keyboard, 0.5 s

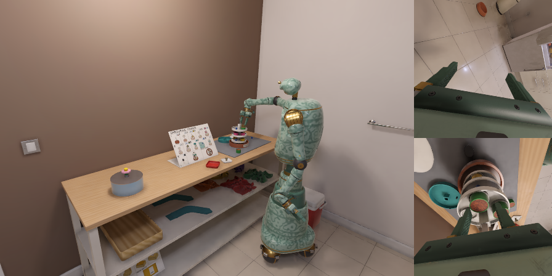R 359 537 2151, -25 95 -20, 63 0 -78, 53. L 666 1033 1331, 63 60 -49, -9 -57 -82, 110. Base. Camera 1621, 0 30 95, 100 0 0

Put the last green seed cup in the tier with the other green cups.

R> d8 r17 s99 i7 q7 l7 z7
